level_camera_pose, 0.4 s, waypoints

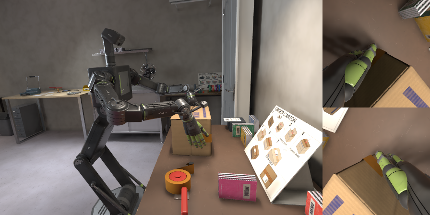R 176 367 1007, 29 33 90, 23 89 -40, 29, tips 56 104 74, 27 143 97, 4 153 102, -18 145 98, -40 123 85. L 225 360 1250, -7 33 -94, -37 -88 -28, 27, tips 55 -104 74, 26 -138 103, 4 -153 102, -17 -144 99, -40 -123 85. Base. Camera 528, -2 23 97, 100 7 0
R544592502529533590523589460029t500500500i500500500m500500500r500500500l500500500 L556590563493533406463412472027t500500500i500500500m500500500r500500500l500500500 B500500500

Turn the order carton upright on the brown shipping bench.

R538593503542525588557568454029t501500500m500499501l501500500 L551592564506525403429432479028i501495493r499498499
